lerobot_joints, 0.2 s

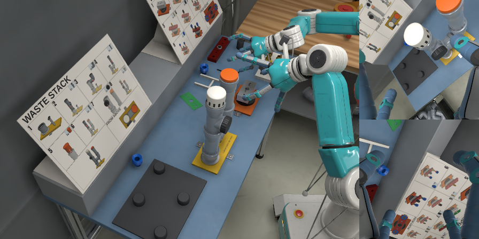R joints 42 51 -34 126 16 -96 90, 536 -301 236, 81 -23 -54, 38 -51 78, 107, tips 0 -61 123, 60 0 123, 0 60 123, -60 0 123. L joints 84 37 -33 101 -115 95 -51, 533 68 436, 59 -37 -72, -52 -85 1, 100, tips 0 56 123, 94 0 110, 0 -57 124, -93 0 112. Torso joints 423. Base. Camera 724 822 1149, 1 -66 -75, -100 -2 0
{"right_j1.pos": 42.0, "right_j2.pos": 51.5, "right_j3.pos": -33.9, "right_j4.pos": 125.9, "right_j5.pos": 16.0, "right_j6.pos": -96.4, "right_j7.pos": 90.5, "right_grip.pos": 85, "right_thumb_x.pos": 0.0, "right_thumb_y.pos": -60.6, "right_thumb_z.pos": 123.4, "right_index_x.pos": 60.2, "right_index_y.pos": 0.0, "right_index_z.pos": 123.3, "right_middle_x.pos": 0.0, "right_middle_y.pos": 60.3, "right_middle_z.pos": 123.0, "right_ring_x.pos": -60.0, "right_ring_y.pos": 0.0, "right_ring_z.pos": 123.2, "left_j1.pos": 84.3, "left_j2.pos": 37.4, "left_j3.pos": -33.1, "left_j4.pos": 101.0, "left_j5.pos": -115.3, "left_j6.pos": 94.7, "left_j7.pos": -51.4, "left_grip.pos": 79, "left_thumb_x.pos": 0.0, "left_thumb_y.pos": 56.2, "left_thumb_z.pos": 123.3, "left_index_x.pos": 94.3, "left_index_y.pos": 0.0, "left_index_z.pos": 110.3, "left_middle_x.pos": 0.0, "left_middle_y.pos": -56.8, "left_middle_z.pos": 123.5, "left_ring_x.pos": -92.6, "left_ring_y.pos": 0.0, "left_ring_z.pos": 111.7, "t1.pos": 423.2, "forward.pos": 0.0, "left.pos": 0.0, "turn_left.pos": 0.0}

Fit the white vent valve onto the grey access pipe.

{"right_j1.pos": 41.9, "right_j2.pos": 51.5, "right_j3.pos": -33.9, "right_j4.pos": 125.9, "right_j5.pos": 15.9, "right_j6.pos": -96.4, "right_j7.pos": 90.5, "right_grip.pos": 85, "right_thumb_x.pos": 0.0, "right_thumb_y.pos": -61.3, "right_thumb_z.pos": 123.0, "right_index_x.pos": 59.9, "right_index_y.pos": 0.0, "right_index_z.pos": 123.2, "right_middle_x.pos": 0.0, "right_middle_y.pos": 60.4, "right_middle_z.pos": 122.8, "right_ring_x.pos": -59.9, "right_ring_y.pos": 0.0, "right_ring_z.pos": 123.0, "left_j1.pos": 84.5, "left_j2.pos": 38.3, "left_j3.pos": -32.4, "left_j4.pos": 102.6, "left_j5.pos": -114.0, "left_j6.pos": 95.9, "left_j7.pos": -50.4, "left_grip.pos": 80, "left_thumb_x.pos": 0.0, "left_thumb_y.pos": 56.2, "left_thumb_z.pos": 123.3, "left_index_x.pos": 96.2, "left_index_y.pos": 0.0, "left_index_z.pos": 108.4, "left_middle_x.pos": 0.0, "left_middle_y.pos": -57.2, "left_middle_z.pos": 123.5, "left_ring_x.pos": -95.2, "left_ring_y.pos": 0.0, "left_ring_z.pos": 109.2, "t1.pos": 423.1, "forward.pos": 0.0, "left.pos": 0.0, "turn_left.pos": 0.0}
